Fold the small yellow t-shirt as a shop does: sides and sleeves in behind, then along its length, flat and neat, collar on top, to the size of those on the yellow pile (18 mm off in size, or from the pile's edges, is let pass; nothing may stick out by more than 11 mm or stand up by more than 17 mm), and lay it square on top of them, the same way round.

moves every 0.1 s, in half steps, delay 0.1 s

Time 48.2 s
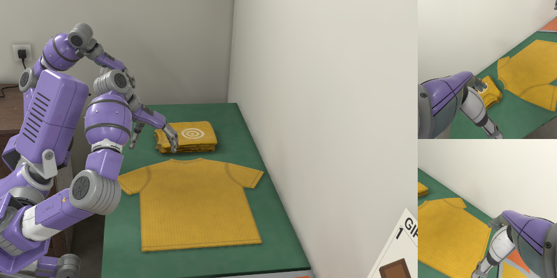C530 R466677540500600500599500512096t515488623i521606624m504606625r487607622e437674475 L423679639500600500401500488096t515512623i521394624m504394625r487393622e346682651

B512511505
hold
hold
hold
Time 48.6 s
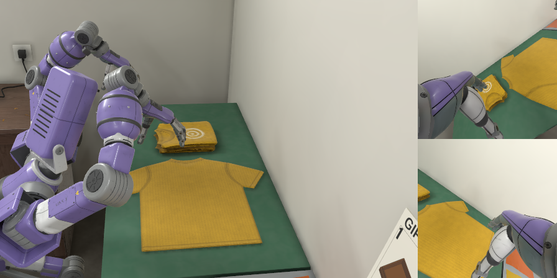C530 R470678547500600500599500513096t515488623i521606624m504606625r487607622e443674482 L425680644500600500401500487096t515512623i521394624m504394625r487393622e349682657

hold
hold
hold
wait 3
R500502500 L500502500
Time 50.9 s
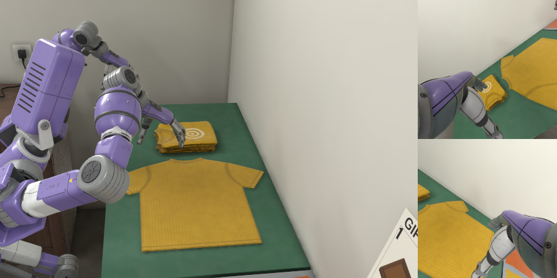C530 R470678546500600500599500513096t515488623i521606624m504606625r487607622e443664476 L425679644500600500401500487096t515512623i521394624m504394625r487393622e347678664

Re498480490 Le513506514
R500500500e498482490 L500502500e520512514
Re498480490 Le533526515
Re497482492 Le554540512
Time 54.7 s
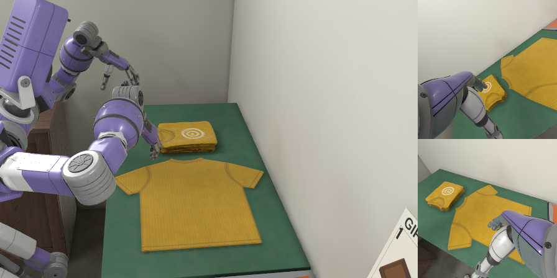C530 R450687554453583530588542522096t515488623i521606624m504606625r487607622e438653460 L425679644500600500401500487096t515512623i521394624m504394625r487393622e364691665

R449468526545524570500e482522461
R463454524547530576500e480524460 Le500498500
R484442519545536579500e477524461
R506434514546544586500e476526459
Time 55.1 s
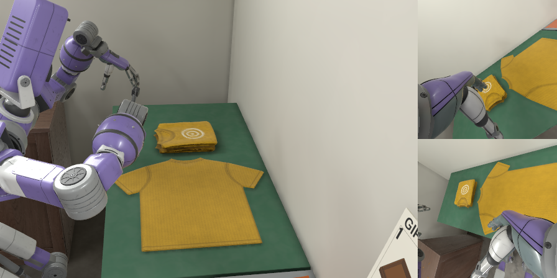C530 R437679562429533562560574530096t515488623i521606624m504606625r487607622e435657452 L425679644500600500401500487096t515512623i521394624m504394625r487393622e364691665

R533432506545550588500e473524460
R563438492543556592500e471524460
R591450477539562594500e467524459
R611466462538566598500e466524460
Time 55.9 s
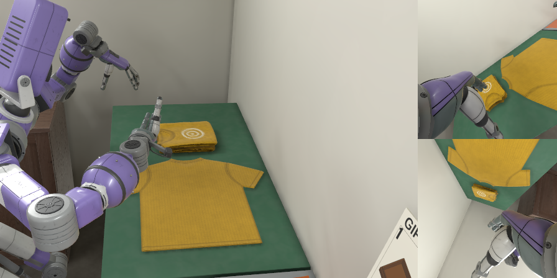C530 R468657556522442579487578561096t515488623i521606624m504606625r487607622e423666438 L425679644500600500401500487096t515512623i521394624m504394625r487393622e364691665

R567512483537550609500
R547524488537544609500e522512523
R528544485535542608500e520518519
R516570472525542605500e513520514
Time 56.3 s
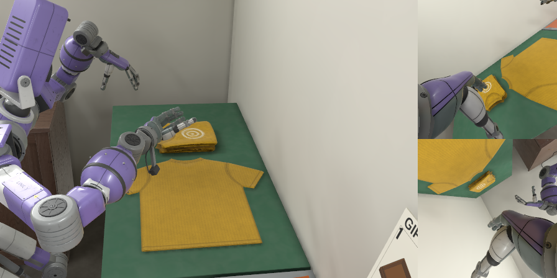C530 R490662548590479539469532590096t515488623i521606624m504606625r487607622e426668440 L425679644500600500401500487096t515512623i521394624m504394625r487393622e364691665

R509590455513542601500e507520508
R499602445504536589500e497522496
R487608437498530582500e492522494
R475600438493522575500e487520486
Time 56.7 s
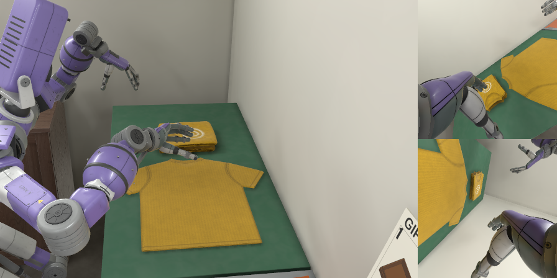C530 R492682539589543512486502599096t515488623i521606624m504606625r487607622e427673442 L425679644500600500401500487096t515512623i521394624m504394625r487393622e364691665

R465588442493514571500e485518486
R455578448495510567500e486518488
R448564456496508561500e488516492
R447550464497504555500e488514492
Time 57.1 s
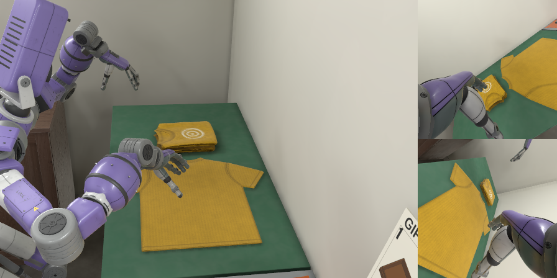C530 R483703526557582500497502600096t515488623i521606624m504606625r487607622e424677439 L425679644500600500401500487096t515512623i521394624m504394625r487393622e364691665

R446536470498500548500e490510493
R450526475500500545500e490512493
R453518478501498538500
R460512482502498532500
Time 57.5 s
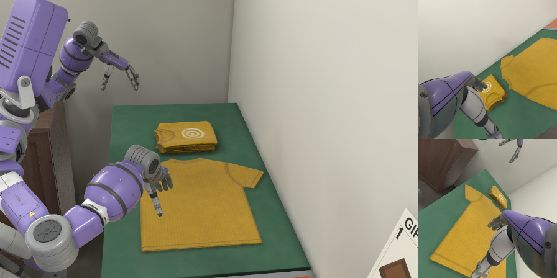C530 R471712519524597499498502600096t515488623i521606624m504606625r487607622e422680437 L425679644500600500401500487096t515512623i521394624m504394625r487393622e364691665

R467508485500498527500
R474504489500498522500
R481502493502498514500
R489502495502498510500
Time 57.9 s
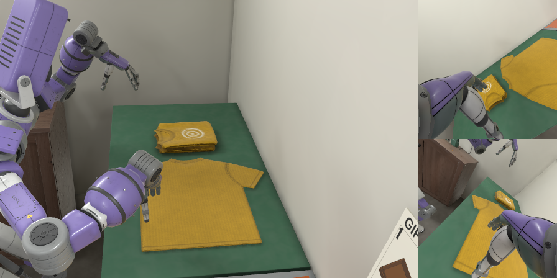C530 R462714516504600499496501600096t515488623i521606624m504606625r487607622e420680436 L425679644500600500401500487096t515512623i521394624m504394625r487393622e364691665

R495500497
hold
hold
R500504500t500501500i500499500m500499500r500499500 L503512495500506500500t500499500i500501500m500501500r500502500e491506500
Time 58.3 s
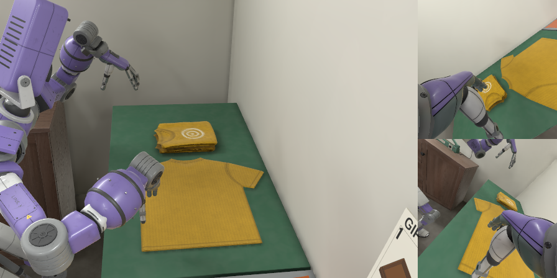C530 R461714515500600500495500600096t515488623i521606624m504606625r487607622e420681436 L425679644500600500401500487096t515512623i521394624m504394625r487393622e364691665

R500508500t500504501i500498501r500497500 L505524489500512500500t500495501i500503501r500504500e483512498
R500510500t500501500m500498500r500498500 L505534485500516500500t500499500i500501500m500502500r500502500e479516496
R500510500t500508502i500494502r500496500 L506534483500518500500t500492502i500506501r500504500e479518496
R500512500t500511503i500492502m500497501 L508540479500520500500t500488503i500508502m500503501e480520494
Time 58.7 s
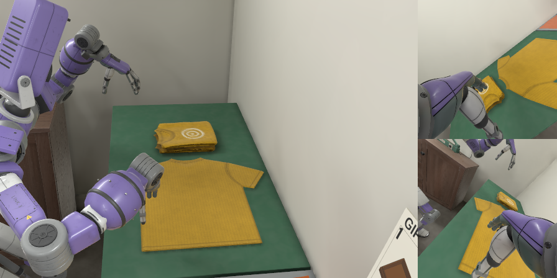C530 R461715515500600500495500600096t515491624i521604625m504605625r488604622e420681435 L426683642500600500400500494096t515509624i521396625m504395625r488396622e362693665

R500512500t500504500i500496500m500495500r500496500 L509542478500520500500t500496500i500504500m500505500r500504500e479518494
R500514500t500499499r500497500 L511546474500522500500r500503500e476518494
R500516500t500499499i500499499m500496500r500495500 L510548471500526500500t500501498i500502499m500504499r500505500e479516494
R500516500t500499500i500500499m500501500 L509548469498526499500t500499500m500505500e487524491
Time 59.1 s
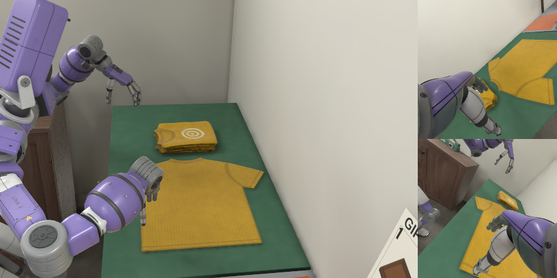C530 R461718515500600500495500600087t515497625i521598626m504600625r488600622e419682435 L428692637500600500400500509086t515502625i521403626m504400625r488401622e357696664

R500516500t500507501i500497501m500498500r500495500 L508550466498528499500t500495500i500505500m500505500r500505500
R500516500t500501500i500498500r500498500 L507550465500528500500i500504500m500506500r500504500
R500518500t500502499i500495500m500493500r500495500 L506550462500530500500t500495500i500506500m500505500r500505500
R500518500t500501499m500495500 L503550459500530500500t500496500m500505500r500505500
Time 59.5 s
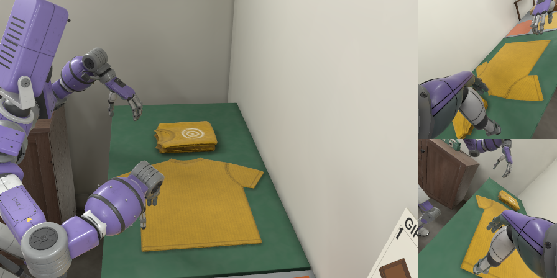C530 R461721515500600500495500600082t515500625i521595626m504598625r488595622e419683435 L429703630500600500404500529077t515499624i521408625m504406625r488406622e355702662

R500518500498502499500t500503500i500496500m500494500r500495500 L501548458500528500500t500496500m500501500r500506500
R500518500t500505500i500495500m500495500r500496500 L501546458500526500500t500484500i500508500m500504500
R500518500t500505500i500495500m500495500r500495500 L500546455498524499500t500496500i500505500m500505500r500504500
R501518498i500495500m500495500r500495500 L499544453498520499500t500498500i500504500m500505500r500504500
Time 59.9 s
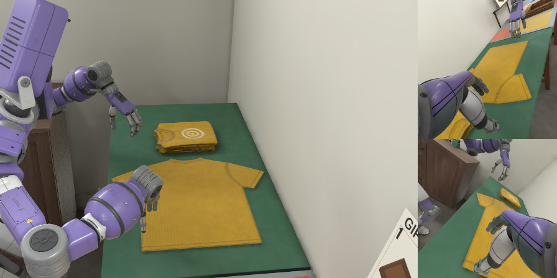C530 R461725515500600499496501600073t515502625i521590625m504591625r488589622e418685435 L430713621500600501412500548065t515492624i521413625m504410625r488413621e355707659

R501518498t500504500i500495500m500495500r500495500 L498542452500520500500t499500500i500503500m500505500r500505500
R500518500t500505500i500495500m500495500r500496500 L499540450500520500500t500498500m500505500
R500518500i500495500m500495500r500495500 L499538450500520500500t500496500i500504500m500505500r500505500e512522486
R500516500t500504500i500496500m500495500 L498536452500518500500t500497500i500503500m500505500r500503500
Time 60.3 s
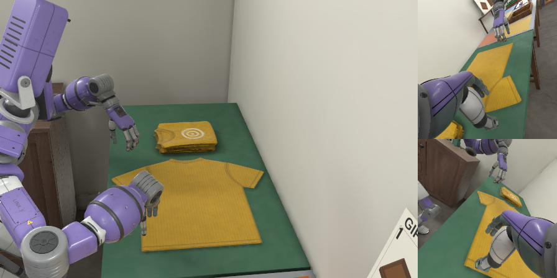C530 R461728515500600499496501600063t515507624i521584625m504586625r488584622e418686435 L430721613500600500420500560056t515488625i521418625m504416625r488418622e355710657

R500516500t500504500i500495500m500495500r500495500 L498532452498518499500t500494500i500504500m500501500r500504500
R500514500t500504500m500495500 L499530454498516499500t500499500i500502500m500502500r500502500
R500514500t500504500i500496500m500495500r500496500 L499526457500516500500t500497500i500502500r500503500
R500512500t500504500m500496500 L499524459500514500500t501487498i500508499m500506499
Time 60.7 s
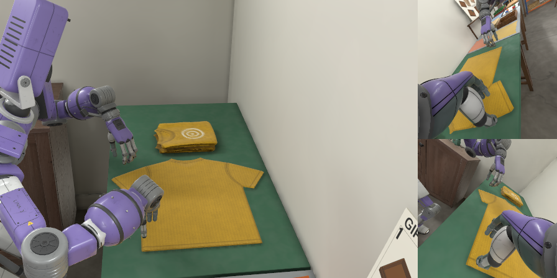C530 R461732515500600500496500600052t515512624i521578625m504579625r488578622e418687435 L429729602500600500428500570047t515483625i521423625m504420625r488422622e358715654

R500512500t500504500i500497500m500496500r500497500 L499522462500514500500t500497500i500504500m500504500r500503500
R500510500t500504500 L498518468500512500500t500499500i500501500m500501500
R500508500t500502500m500499500 L498514472500510500500t499504501m500502501
Rt500509499i500495499m500497499 L498508481i500499500
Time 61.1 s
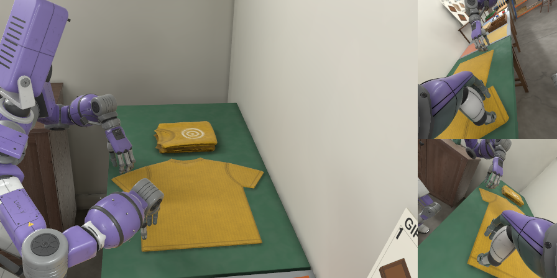C530 R461734515500600499496501600042t515517624i521574625m504574625r488575622e417688435 L429733594500600500436500577035t515477624i521428625m504425625r488425622e362718652

Rt500501500i500499500m500499500 Lt500501500m500502500
Rt499501500i500501500m500501500
hold
R500502500t500499500m500501500
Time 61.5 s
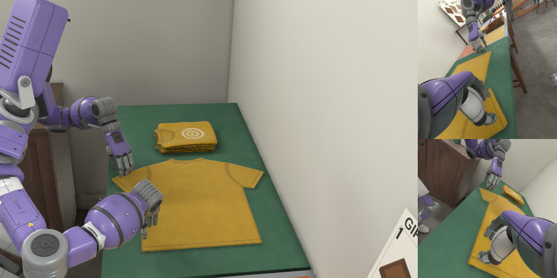C530 R461735515500600499496501600036t515521624i521572625m504572625r488574622e417688435 L429735591500600500439500579038t515479624i521426625m504427625r488426622e363719651

R500510500 L500508500498500499500
R500518500 L499516502
R500520500503500499500 L500522500
R500520500 L500522500
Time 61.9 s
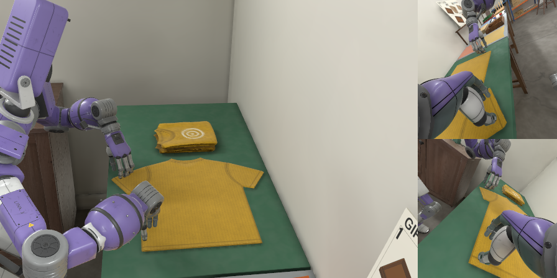C530 R461737515500600500496500600038t515520624i521573625m504574625r488574622e417689435 L429737591500600500439501579038t515479624i521426625m504427625r488426622e361719651

R500520500 L500520500
R500520500 L500520500498500499500
R500520500 L500520500
R500520500502500501500 L500520500
